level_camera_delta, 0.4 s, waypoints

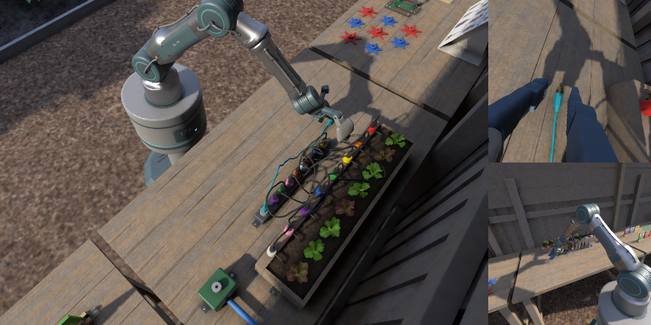R 343 942 765, 59 74 32, 68 -25 -69, 38. Base. Camera 987, -1 86 51, 100 1 0

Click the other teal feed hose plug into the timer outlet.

R499500499
